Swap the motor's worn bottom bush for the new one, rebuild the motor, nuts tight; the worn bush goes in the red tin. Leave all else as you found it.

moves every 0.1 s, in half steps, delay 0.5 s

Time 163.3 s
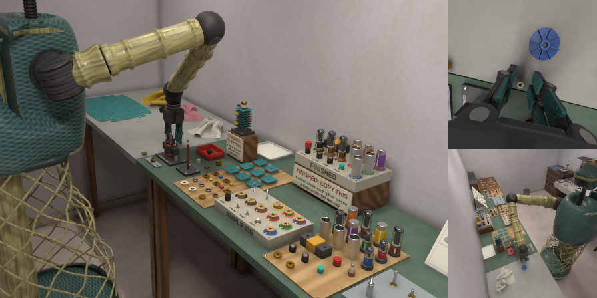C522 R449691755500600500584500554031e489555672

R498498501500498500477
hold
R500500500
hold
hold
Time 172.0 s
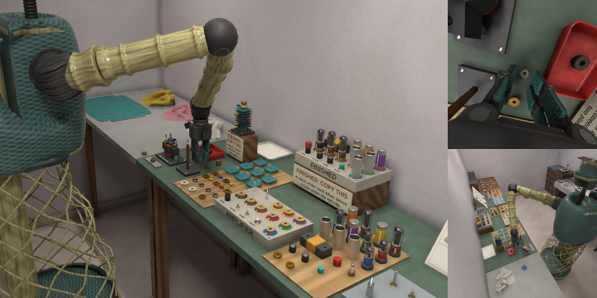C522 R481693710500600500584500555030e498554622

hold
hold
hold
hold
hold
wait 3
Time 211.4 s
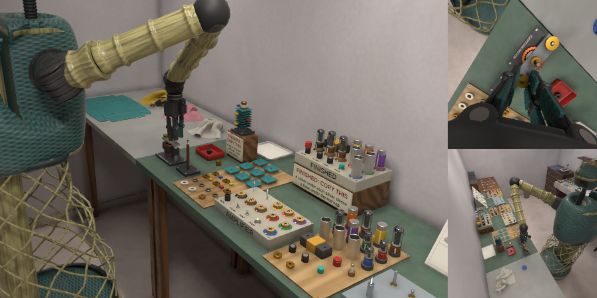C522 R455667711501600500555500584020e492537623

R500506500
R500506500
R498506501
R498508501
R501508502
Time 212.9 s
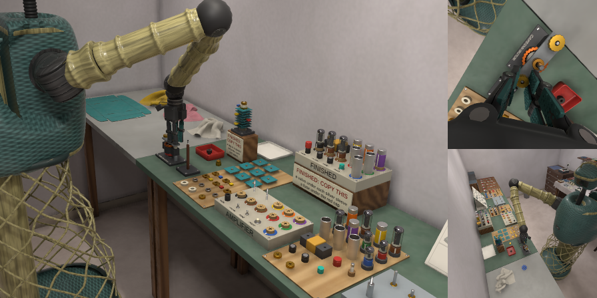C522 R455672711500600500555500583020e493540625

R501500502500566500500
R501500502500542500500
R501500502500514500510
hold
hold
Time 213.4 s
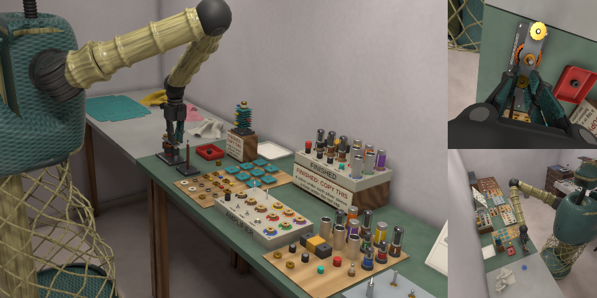C522 R455672711500600500588500548020e493539625

hold
R498500499500494500500
R498500501500458500500
R498500501500426500500
R495498497500442500500
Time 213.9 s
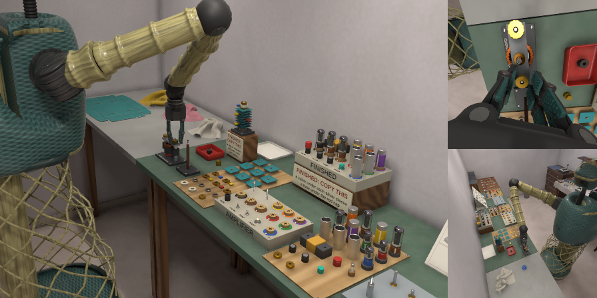C522 R455672711500600500598500519030e493539625

R491498490500478500500
R502498477
R518500466500500500500
R522500474
R520500499
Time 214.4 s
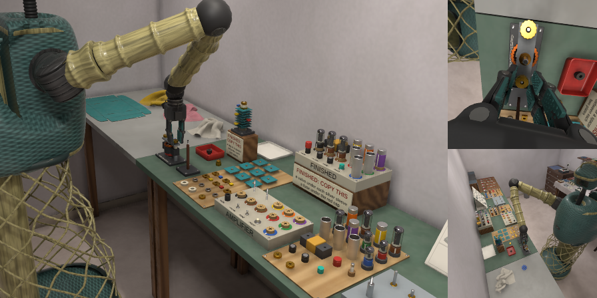C522 R455672711500600500588500547030e493540625

R505500526
R484500541
R475500548
R475500548e499502554
R476500527e500502531
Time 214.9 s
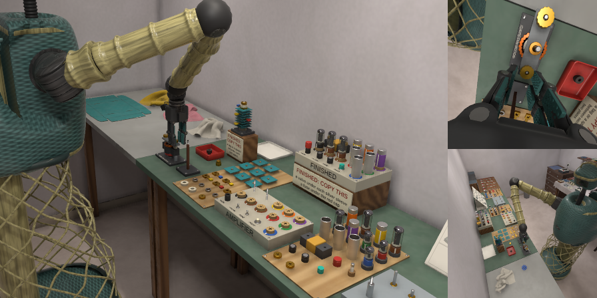C522 R458672706500600501583500556030e493540619

R480500503e500500506
R494500477
R515498461
R523500453
R523500453
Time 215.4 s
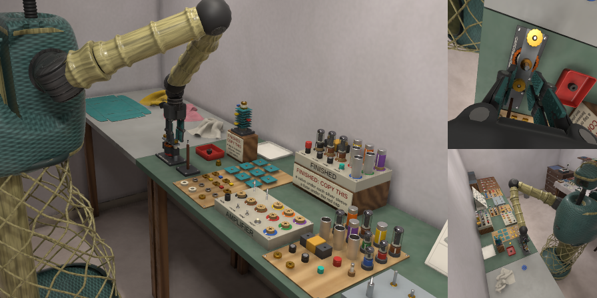C522 R453672715499600499583501556031e493540630

R525500475
R520500499
R504500524
R483500539
R476500550
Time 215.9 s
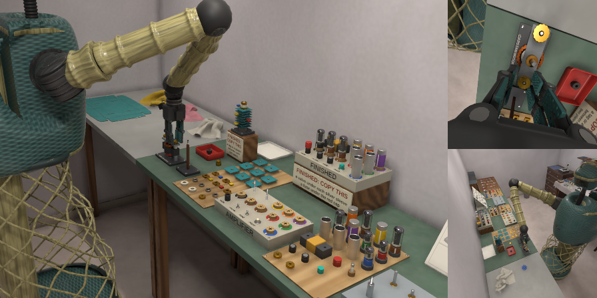C522 R455672710500600501583500556031e493540623

R475500548
R476498527
R480498501
R494500477
R515500461
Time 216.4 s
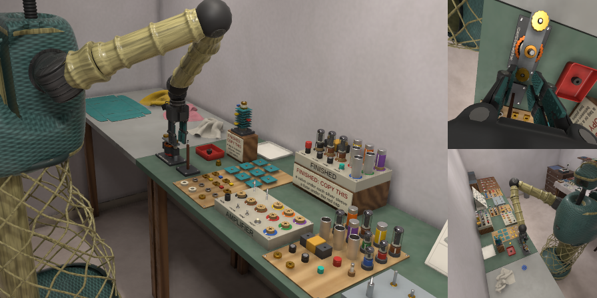C522 R457672710499600500583501556031e493540623

R523500453
R525500452e501506442
R525500475e503508462
R518500499
R505500526
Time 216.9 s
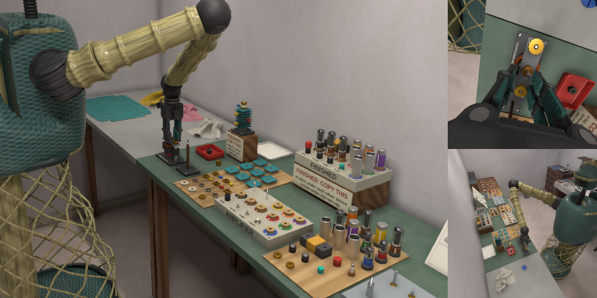C522 R451672715500600500583500556031e493539630

R484500541
R476500550
R475500548
R475500525
R478498504
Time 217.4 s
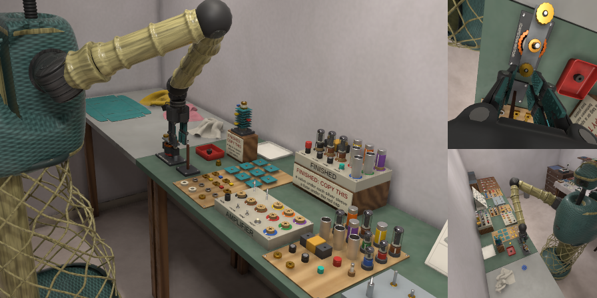C522 R459672707500600501583500555030e493540619

R484498494
hold
hold
R507500478
R519500460
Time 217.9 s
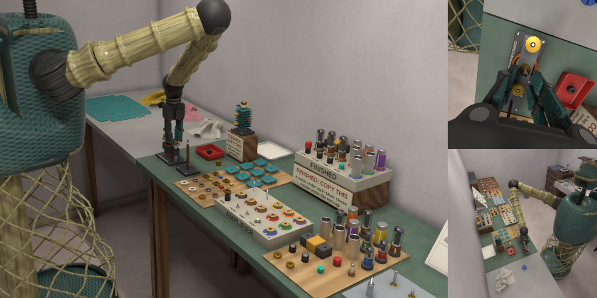C522 R453672716499600499583501555030e493540631

R524500450
R525500452
R523500477
R517500504
R503500526
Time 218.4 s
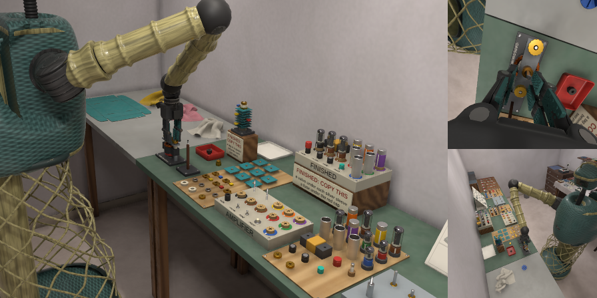C522 R452672714500600500583500556030e493539629

R483500539
R475500548
R475500548
R475500525e500502531
R481498499e499502504
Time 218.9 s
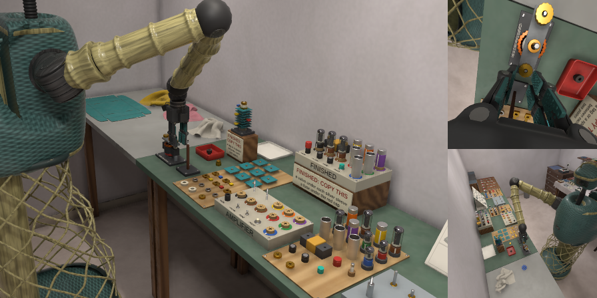C522 R459672707500600500583500555030e493540620

R497500474e502500475
R517500461e502502452
R523500453e501502442
R523500455e500502444
R525498477e500502467
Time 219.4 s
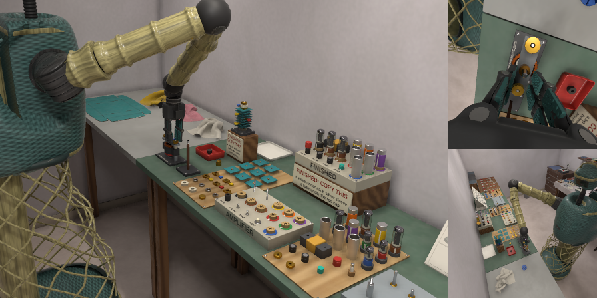C522 R452672716500600499583501555030e493539632

R519498501
R501500527
R482500542
R476500550
R475500546
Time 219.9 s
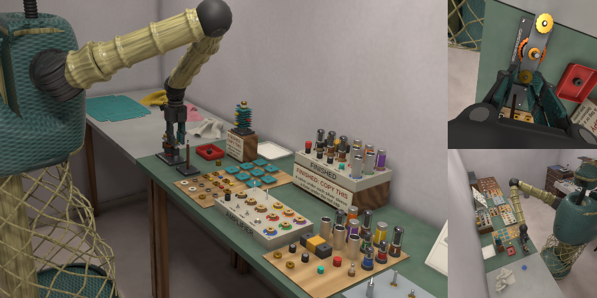C522 R457673707500600501583499555031e493540620

R475500525
R482500501
R497500474
R516500459
R523500453
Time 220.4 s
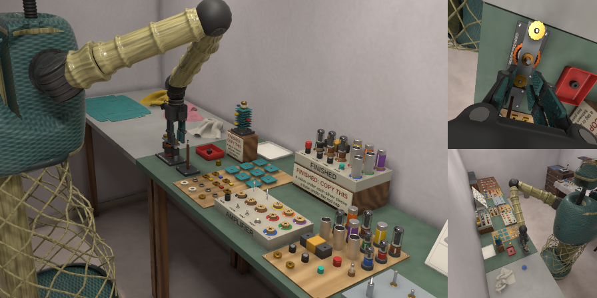C522 R455673713499600499583501556031e493540627

R523500455
R523498477
R519500503
R503500526
R483500537
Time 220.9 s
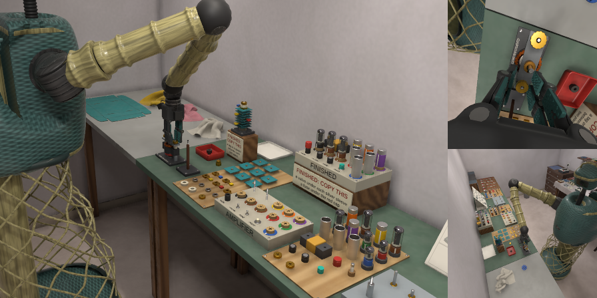C522 R454673712500600501583500556031e493539627

R483500529
R487500512
R492500500
R497498497502494499500
R500498500500458500500e503506495
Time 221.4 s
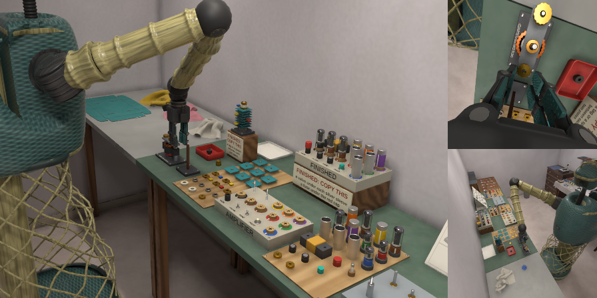C522 R458673708499600500583501556031e493540621

R499500502500424500500
R498500501500442500500
R498500501500478500500
R500500500
R500500500
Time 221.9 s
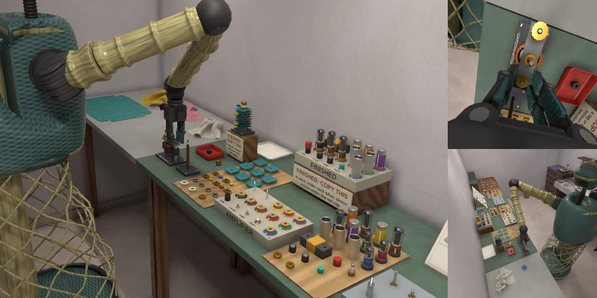C522 R455673711500600500582500557030e493539626

hold
hold
R498500501500500500480
hold
hold
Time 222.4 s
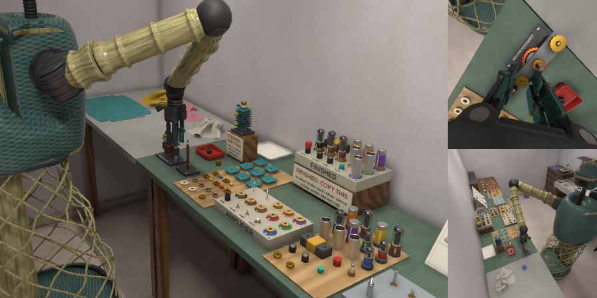C522 R455673711500600500555500584030e493540626

hold
R500500500500508500500
R500500500500522500500
R500500500500528500500
R500500500500524500500
R500500500500518500500
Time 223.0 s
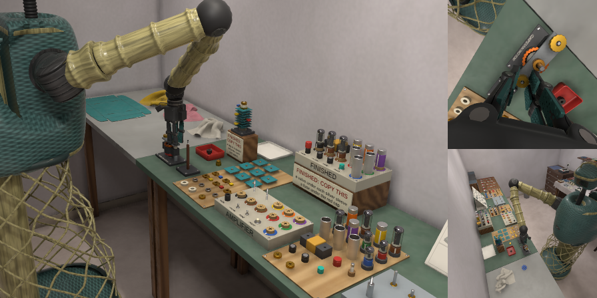C522 R455673711500600500555500584021e493540626

R500500500500514500500
R500500500500514500500
R500500500500514500500
R500500500500500500500
hold
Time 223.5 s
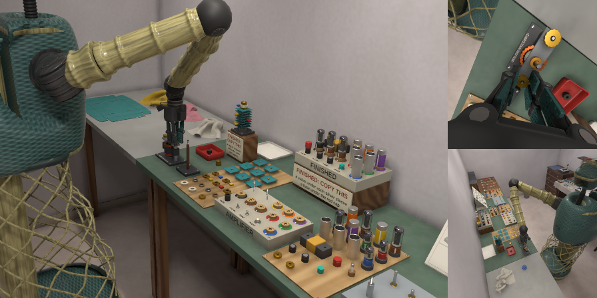C522 R455673711500600500567500574021e493540626

hold
hold
hold
R500500500500500500510
hold
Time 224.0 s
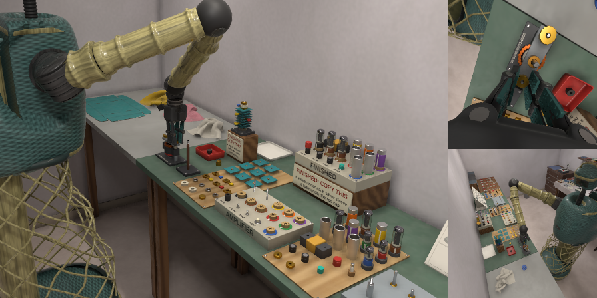C522 R455673711500600500572500569021e493540625

hold
hold
hold
R498490501
R499476502
R497456511
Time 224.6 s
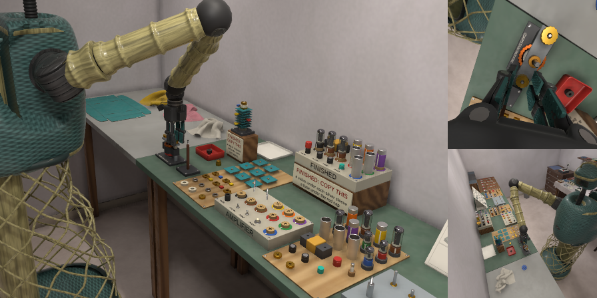C522 R455673711500600500571500570031e493540625

R494436526
R490444556500496500500
R485470586500492500537
R482492606498490501500
R481500610500490500500
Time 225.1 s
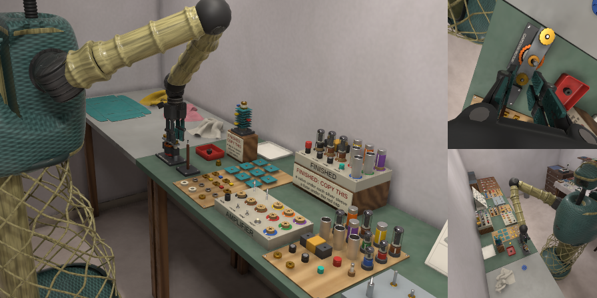C522 R455669711500600500571500570031e493538624

R478500607502490499500
R480500604502492499500
R482500606500492500500
R481502608500490500500
R481514602502490499500
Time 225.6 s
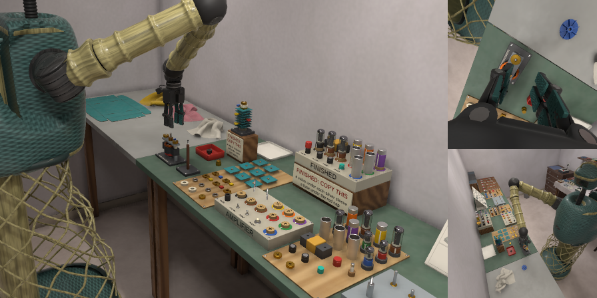C522 R452660729500600500568501574045e489533638

R483532593502492499500
R488562565502494499500
R493590531
R500600506
R501594498
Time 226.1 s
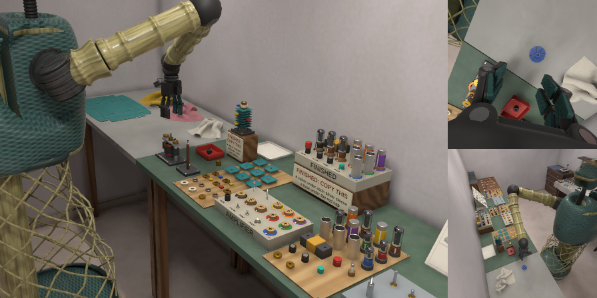C522 R445660761500600499560501580068e485538665

R499574496
R500548500
R502524499
hold
hold
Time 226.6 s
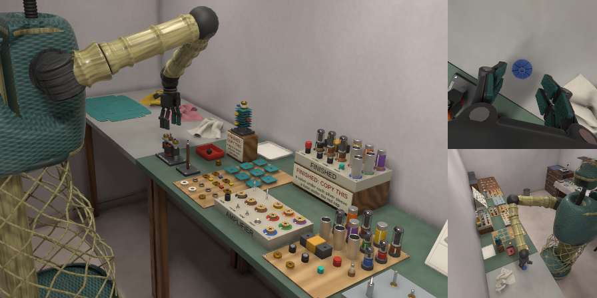C522 R443680773499600499557501582068e483552683

hold
R498508501
R498518499
R498520499
R500518500
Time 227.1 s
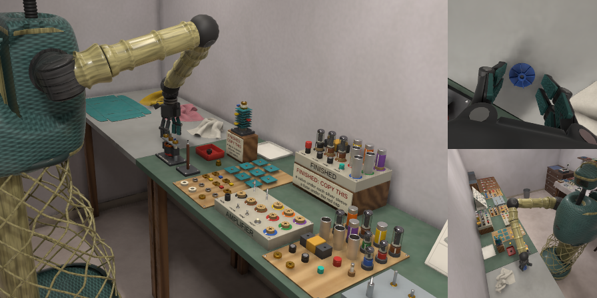C522 R443690773500600500557500582068e483559686

R500512500
R500506500
hold
R500500500500500500474
R500500500
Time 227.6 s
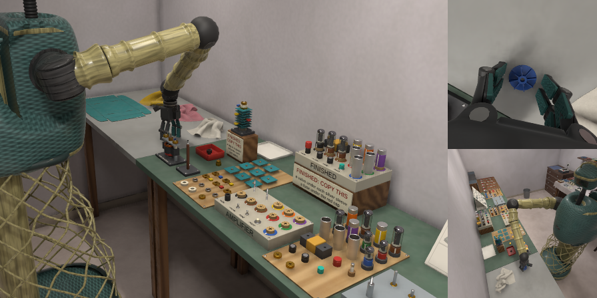C522 R443693773500600500557500582068e483561687

hold
hold
hold
hold
R500488500500500500490
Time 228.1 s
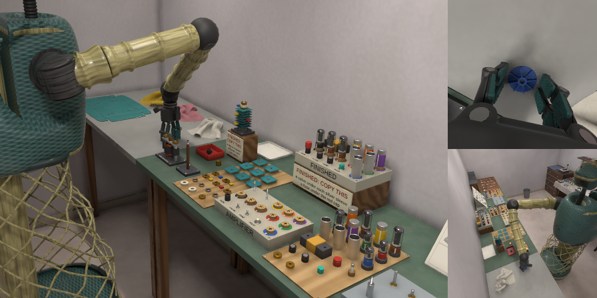C522 R443694773500600500557500582052e483562687

R500470500
R499442498
R500420494
R503412470
R506420443
R508440419
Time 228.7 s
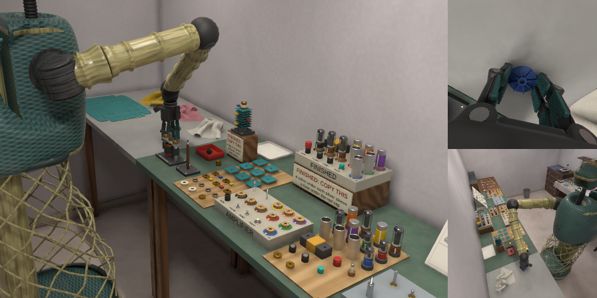C522 R443693773500600500557500582049e483562687

R510460402
R510470396
R510470394e511458406
R512470394e508460403
R510470396e507470399
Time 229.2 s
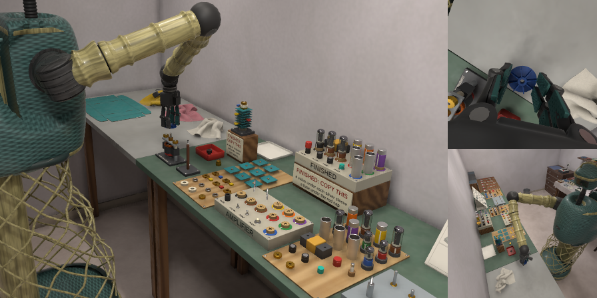C522 R444672764500600500557500582049e485548676

R510476402
R509484415
R506502445
R502516477
R501516496
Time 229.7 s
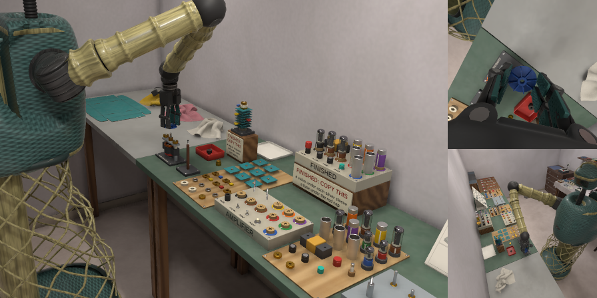C522 R447664738500600501557499582049e489536650

hold
hold
R498500499
hold
R498504501
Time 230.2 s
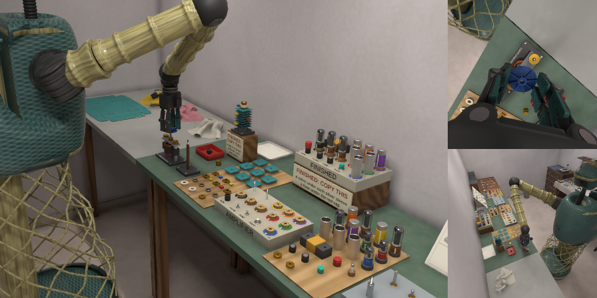C522 R449663720500600500557500582049e490534632

R498506501
R498506501
R500506500
R500508500
R500508500
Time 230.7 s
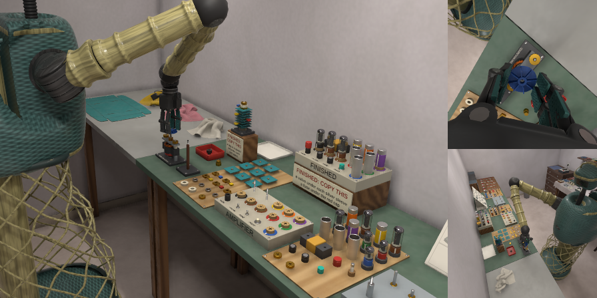C522 R449663720500600500557500582049e490534632

R500510500
R498512501
R498512501
R500510500
R500510500
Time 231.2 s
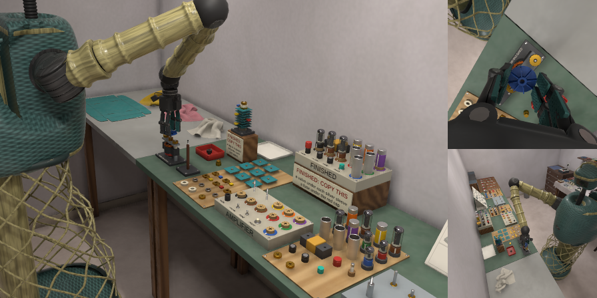C522 R449665720500600500557500582049e491535633

R500510500
R500508500
hold
hold
R500500500500500500515
